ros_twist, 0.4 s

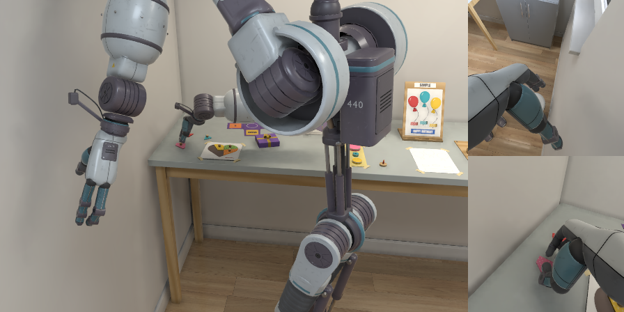R 778 -207 31, 32 27 -91, 65 -76 0, 6, tips 24 39 133, 26 77 136, 9 54 92. L 365 513 271, 58 18 -80, 75 -51 42, 119, tips 21 14 152, 30 -130 154, 6 -130 154. Base. Camera -440 938 788, 56 -69 -45, -78 -62 -2

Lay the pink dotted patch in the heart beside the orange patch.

right_twist: {linear: {x: 0.005, y: 0.003, z: -0.062}, angular: {x: 0.00, y: 0.01, z: -0.01}}
right_gripper: {position: 0.006}
right_thumb: {thumb_x: 0.000, thumb_y: 0.000, thumb_z: 0.000}
right_index: {index_x: 0.000, index_y: 0.000, index_z: 0.000}
right_middle: {middle_x: 0.000, middle_y: 0.000, middle_z: 0.000}
left_twist: {linear: {x: 0.000, y: 0.000, z: 0.000}, angular: {x: 0.00, y: 0.00, z: 0.00}}
left_gripper: {position: 0.119}
left_thumb: {thumb_x: 0.000, thumb_y: 0.000, thumb_z: 0.000}
left_index: {index_x: 0.000, index_y: 0.000, index_z: 0.000}
left_middle: {middle_x: 0.000, middle_y: 0.000, middle_z: 0.000}
cmd_vel: {linear: {x: 0.000, y: 0.000}, angular: {z: 0.000}}
